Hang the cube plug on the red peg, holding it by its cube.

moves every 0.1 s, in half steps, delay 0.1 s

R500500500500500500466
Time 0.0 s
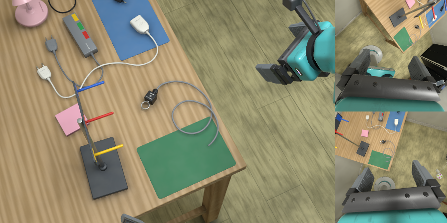C566 R543695366456578544563492578094 L473706278482590540539469587094

R494506504496506504500
R487514509487514509500
R475526514477528515500
R466538519467540521500
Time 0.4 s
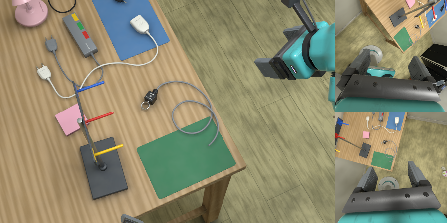C566 R542697368456579542568500573071 L473706278482590540539469587094

R456550525458552526500
R454554528452558528500
R452560529450562528500
R454558528452564525500
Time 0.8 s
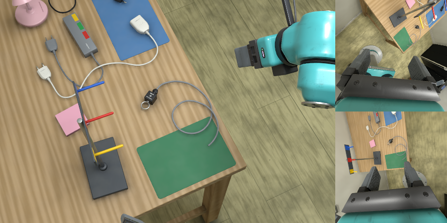C566 R532709373455583533588534535060 L473706278482590540539469587094

R454558528451564522500
R454558528452564520500
R456558529453566517500
R454562528452568516500
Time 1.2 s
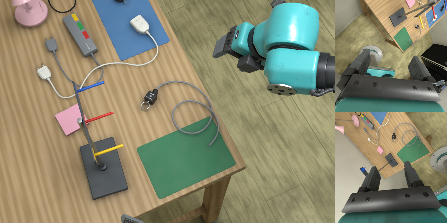C566 R522722379455586524583550475060 L473706278482590540539469587094

R457560528454568515500
R457560528454568511500
R460562527453568508500
R460562527453570508500
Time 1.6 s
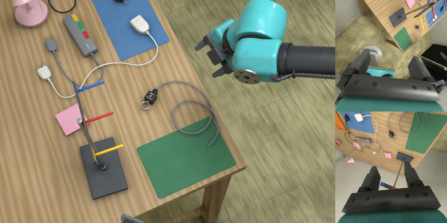C566 R512735386457589515551537422060 L473706278482590540539469587094

R460562527454572506500
R461562525456570502500
R461566525455570500500
R461564525456572498500
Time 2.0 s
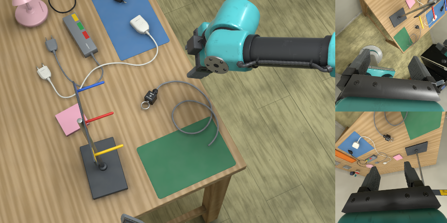C566 R504749391461592506500507400060 L473706278482590540539469587094

R461564525456572498500
R461566523457572496500
R462566521457572492500
R464566522456572489500
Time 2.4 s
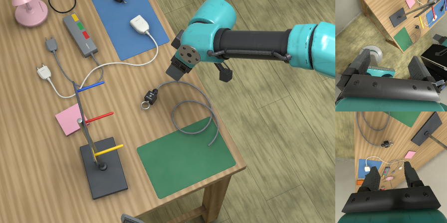C566 R495764396464593496448477418060 L473706278482590540539469587094

R465568520456572489500
R464568518457570487500
R464570518457570483500
R465570516456570480500
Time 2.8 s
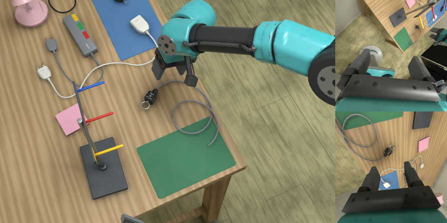C566 R488779400468593484413464467060 L473706278482590540539469587094

R468570515456568480500
R469572513457566478500
R471568508459562475500
R475562505461554476500
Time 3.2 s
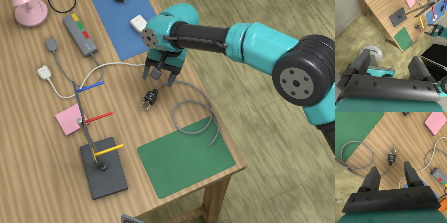C566 R481794403472591468405479525060 L473706278482590540539469587094

R481546502471540481500
R488534501480526486500
R495516502490514493500
R497508501496506498500
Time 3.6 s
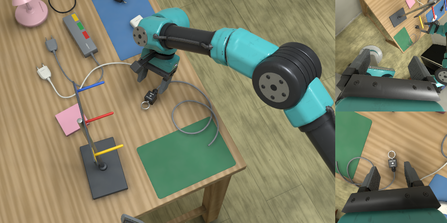C566 R477804404474587458415500552060 L473706278482590540539469587094

hold
hold
R500502500
R498512499
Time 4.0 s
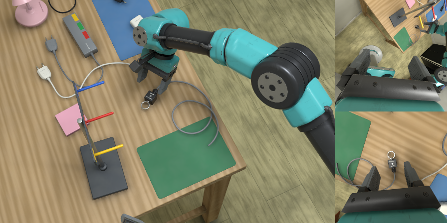C566 R477804404473587458415500553060 L473706278482590540539469587094

R496526496
R493544492500502500500
R491556491
R493554492
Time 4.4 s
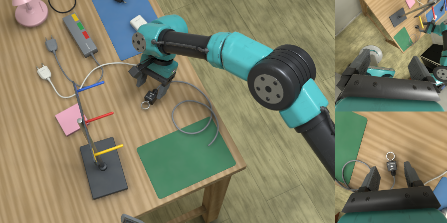C566 R476811402473587458416500554060 L473706278482590540539469587094

R494544490500500500460
R495532493500500500460
R496524494500500500460
R499512497500500500460
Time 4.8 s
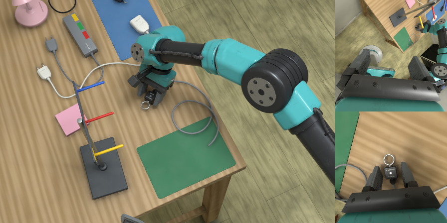C566 R474820401473587458416500554042 L473706278482590540539469587094

R500504500502500501462
hold
R500500500
R500498500
R501484498
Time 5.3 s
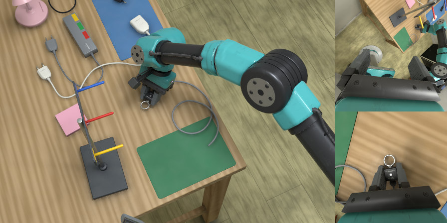C566 R474821401473587459416500554027 L473706278482590540539469587094

R499468497496502503500
R499452493490506511500
R500444487483510520500
R499436479480512526500
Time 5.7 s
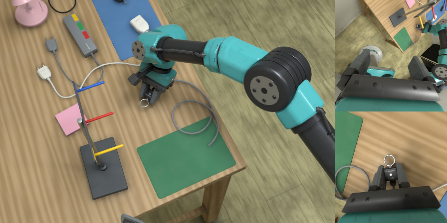C566 R474815400469585456417498556027 L473706278482590540539469587094

R499434475478512527500
R501432471477512529500
R502436470477512529500
R502434465478514529500
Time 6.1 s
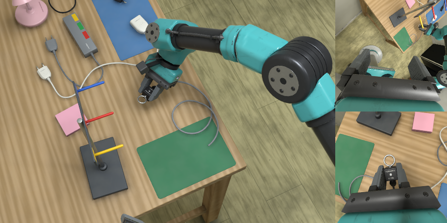C566 R474801394449569448424492564027 L473706278482590540539469587094

R503434463476514530500
R503438463476512530500
R504440462477512529500
R503438459477514529500
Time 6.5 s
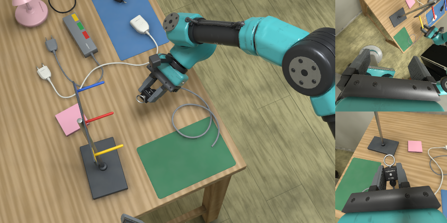C566 R474787387431547445433487573027 L473706278482590540539469587094

R503440459477514529500
R501442458478512529500
R502442456478512529500
R502442456476512530500
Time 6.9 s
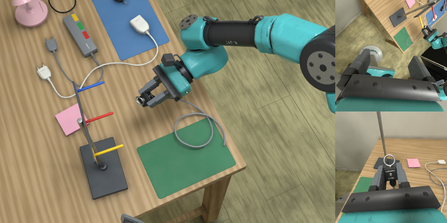C566 R475774378418522447444487582027 L473706278482590540539469587094

R501442458476512530500
R498442456477512529500
R495444457478512529500
R492444458478514529500
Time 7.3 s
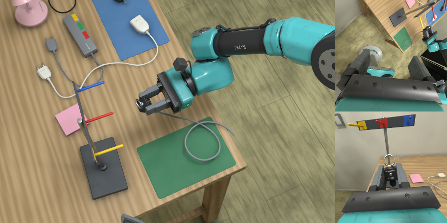C566 R475761368411495454454491589027 L473706278482590540539469587094

R490444461477512529500
R485448463479510528500
R480460472482510522500
R482472482487508518500
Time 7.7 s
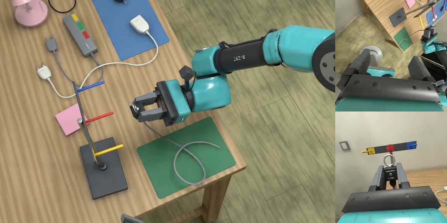C566 R472749360411470465464497593027 L473706278482590540539469587094

R487482491492504512500
R493492496
R498498499
hold
